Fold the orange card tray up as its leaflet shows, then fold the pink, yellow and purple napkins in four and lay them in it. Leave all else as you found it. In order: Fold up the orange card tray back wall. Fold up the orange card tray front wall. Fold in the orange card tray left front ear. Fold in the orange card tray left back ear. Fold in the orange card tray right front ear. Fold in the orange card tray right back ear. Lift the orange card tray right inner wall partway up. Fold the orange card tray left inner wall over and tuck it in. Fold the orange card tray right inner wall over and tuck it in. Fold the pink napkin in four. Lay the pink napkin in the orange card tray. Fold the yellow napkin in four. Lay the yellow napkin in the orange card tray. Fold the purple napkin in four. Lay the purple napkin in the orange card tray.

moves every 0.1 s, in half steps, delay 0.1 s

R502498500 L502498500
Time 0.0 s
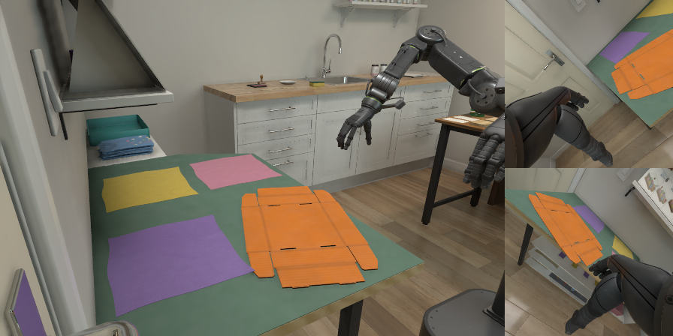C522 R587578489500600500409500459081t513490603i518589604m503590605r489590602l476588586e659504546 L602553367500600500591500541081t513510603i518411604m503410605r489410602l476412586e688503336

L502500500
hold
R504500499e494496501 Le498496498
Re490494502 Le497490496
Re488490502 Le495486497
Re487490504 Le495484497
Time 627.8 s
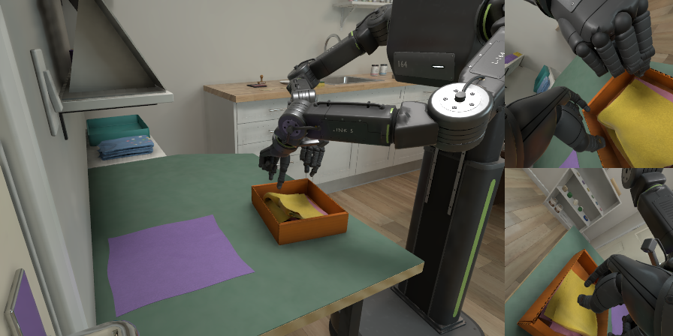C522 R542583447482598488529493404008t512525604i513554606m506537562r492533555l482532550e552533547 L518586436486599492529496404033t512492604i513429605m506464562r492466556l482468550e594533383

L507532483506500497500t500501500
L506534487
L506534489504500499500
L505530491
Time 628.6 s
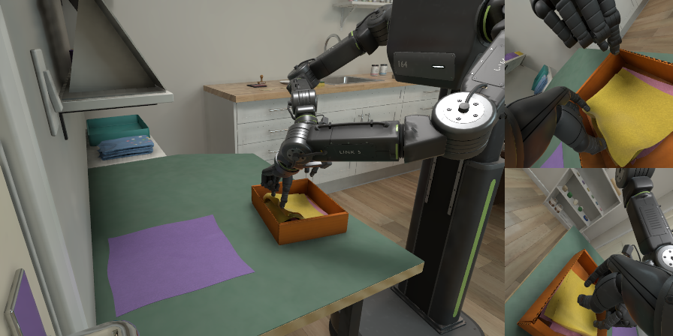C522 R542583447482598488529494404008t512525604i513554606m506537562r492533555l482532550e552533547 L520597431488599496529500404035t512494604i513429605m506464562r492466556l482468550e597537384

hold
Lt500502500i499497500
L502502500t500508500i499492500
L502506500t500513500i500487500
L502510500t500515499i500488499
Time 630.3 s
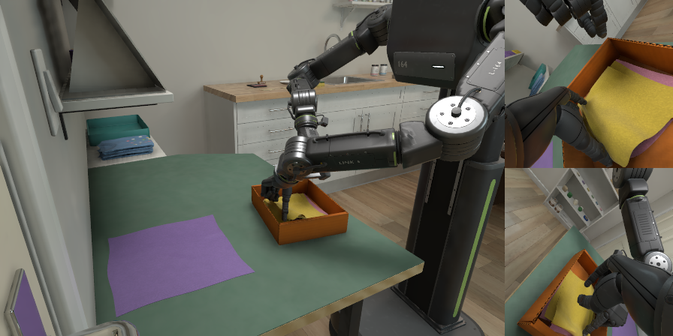C522 R542583447482598488529494404008t512525604i513554606m506537562r492533555l482532550e552533547 L520604431488599496529500404061t512510603i513411604m506464562r492466556l482468550e597539388

L502510500
hold
hold
Li500501500
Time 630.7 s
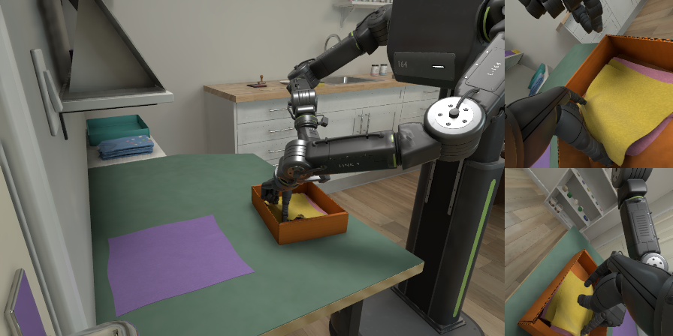C522 R542584447482598488529494404008t512525604i513554606m506537562r492533555l482532550e552533547 L519605431488599497529500404061t512510603i513410604m506464562r492466556l482468550e597540389

hold
Li500501501
hold
hold
hold
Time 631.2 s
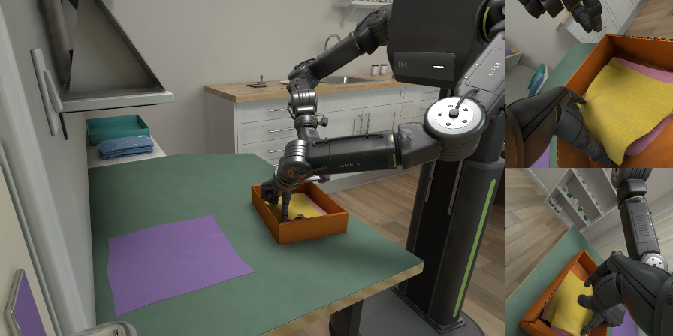C522 R542584447482598488529493404008t512525604i513554606m506537562r492533555l482532550e552533547 L520606431488599496529500404061t512511603i513411604m506464562r492466556l482468550e597540389

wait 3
L502502500
Li501498499
hold
Li500497499
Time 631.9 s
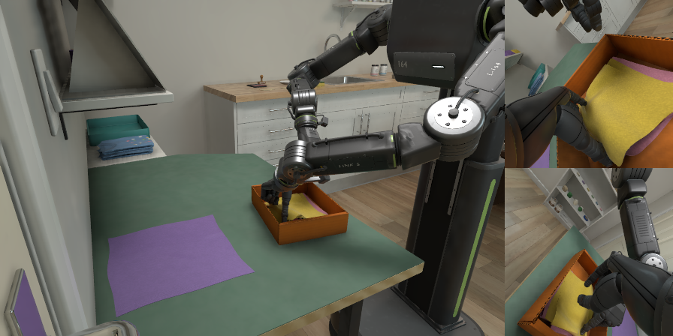C522 R542583447482598488529494404008t512525604i513554606m506537562r492533555l482532550e552533547 L519606431488599496529500404060t512511603i513413604m506464562r492466556l482468550e596540389

Li500497499
Li500497499
hold
hold
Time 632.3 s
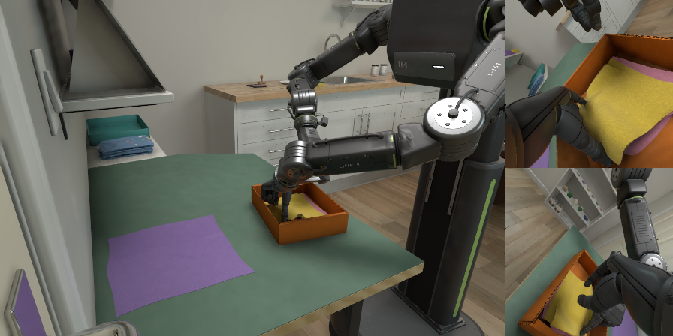C522 R542583447482598488529493404008t512525604i513554606m506537562r492533555l482532550e552533547 L519606431488599496529500404061t512511603i513410603m506464562r492466556l482468550e596540389

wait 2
R504498501 L502492502
R509496503 L502484502
R513494504 L504472501500500498500i500501500e495486485
R517492505 L506462501
R519490505 L509456503502500498500
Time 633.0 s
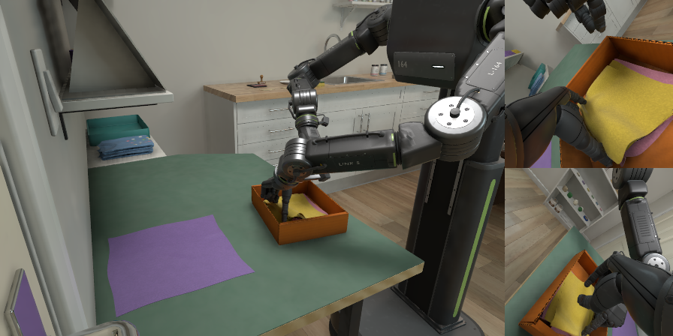C522 R543583447482598488529494404008t512525604i513554606m506537562r492533555l482532550e552533547 L520604431488599496529500404061t512511603i513410603m506464562r492466556l482468550e597539388

R519490505 L515458504502500498500
R521490505 L523466506503500495500
R519490505 L531474505503500493500
R517492503 L531482505503500493500
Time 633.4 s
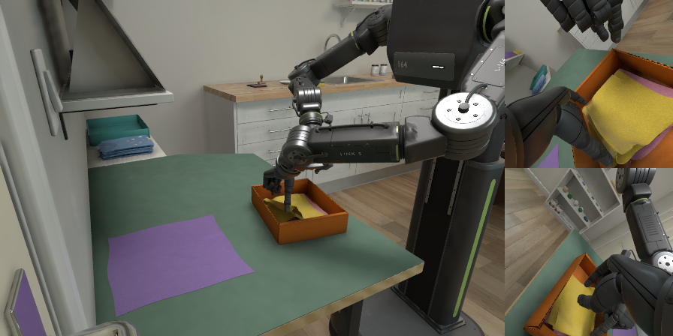C522 R546582448482598488528493404008t512525604i513554606m506537562r492533555l482532550e553533548 L522597432490599497529500404061t512511603i513411603m506464562r492466556l482468550e597537383

R513494504 L527490504501500494500
L517496503
L509498503
hold
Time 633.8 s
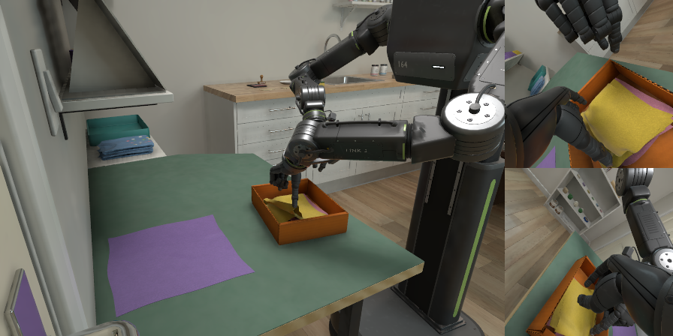C522 R548581449482598488529493404008t512525604i513554606m506537562r492533555l482532550e553533549 L526595432493600498529500404061t512511603i513411603m506464562r492466556l482468550e599537381

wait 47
L504502501
L507504503
L509508507502500500500
L511508506
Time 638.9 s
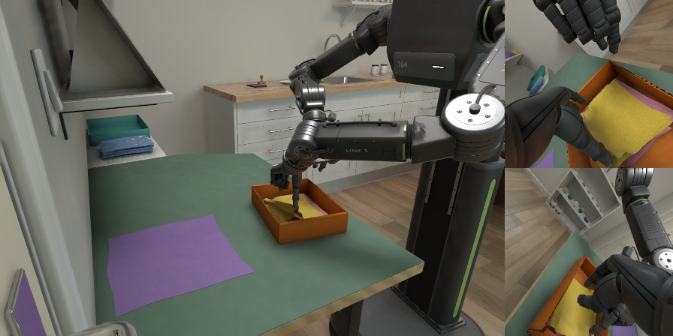C522 R548581449482598488529494404008t512525604i513554606m506537562r492533555l482532550e553533549 L527595433494600498529500404061t512511603i513411603m506464562r492466556l482468550e600537381

L511508506502500498500
L509508507
L509508507
L509508507
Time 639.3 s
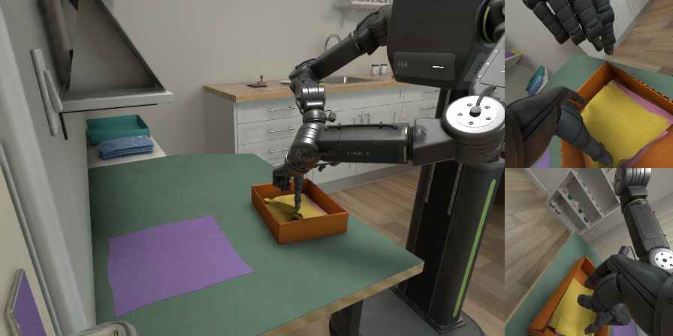C522 R548581449482598488529494404008t512525604i513554606m506537562r492533555l482532550e553533549 L528597434495600499529500404061t512511603i513411603m506464562r492466556l482468550e600538381

L509508507
L507510505
L505512503
L505514503
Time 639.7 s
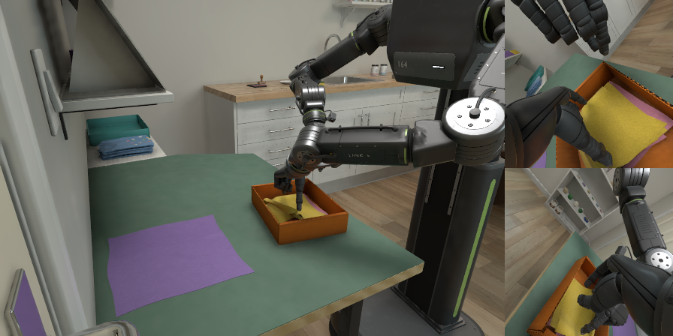C522 R548581449482598488529494404008t512525604i513554606m506537562r492533555l482532550e553533549 L529599435495600499529500404061t512511603i513411603m506464562r492466556l482468550e601539382

L502514502
L500512502
L498512500
L496510501
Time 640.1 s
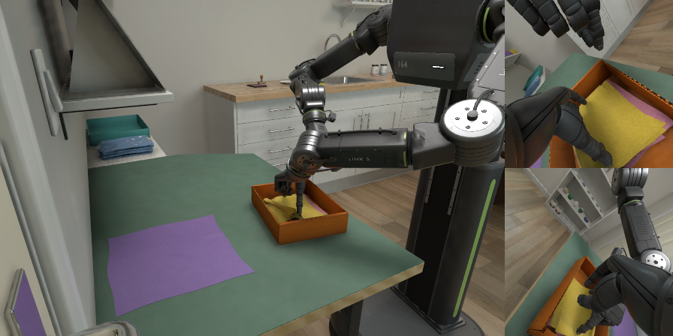C522 R548581449482598488529494404008t512525604i513554606m506537562r492533555l482532550e553533549 L529601435495600499529500404061t512511603i513411603m506464562r492466556l482468550e601540383

L493508497
L491504495
L489500496
L489500496
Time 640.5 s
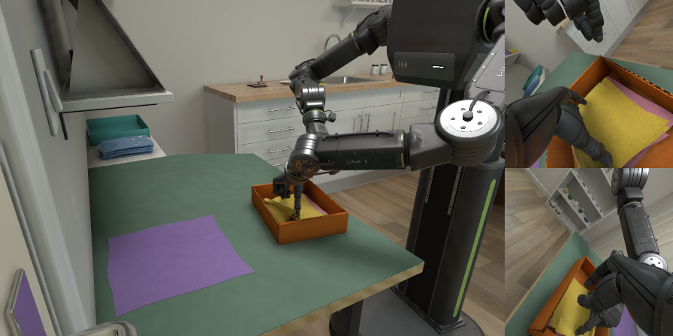C522 R548581449482598488529494404008t512525604i513554606m506537562r492533555l482532550e553533549 L528603435495600499529500404061t512511603i513411603m506464562r492466556l482468550e600540384

L489500496500500502500
L489500496
L489500496498500502500
L489502496498500502500
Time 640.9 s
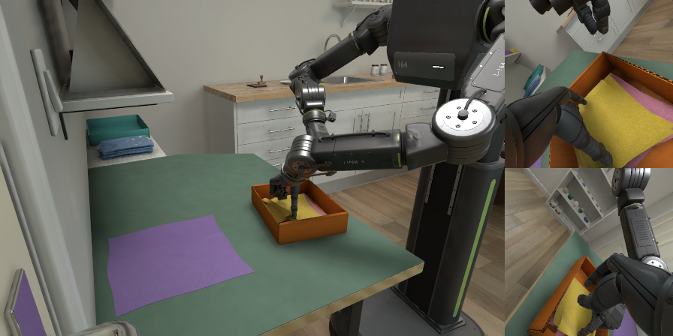C522 R548581449482598488529494404008t512525604i513554606m506537562r492533555l482532550e553533549 L526603434494600499529501404061t513511603i513411603m506464562r492466556l482468550e599540386

L489502496
L489504498500500502500
L489504498498500502500
L491506495
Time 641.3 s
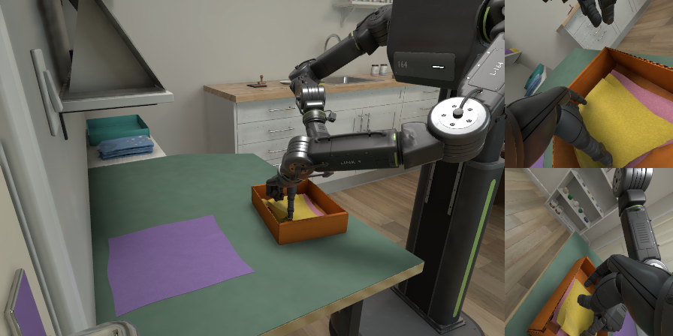C522 R548581449482598488529494404008t512525604i513554606m506537562r492533555l482532550e553533549 L523604434494600498529500404061t513511603i513411603m506464562r492466556l482468550e597540387

L491506495498500502500
L491506497
L493508497500500502500
L495506497
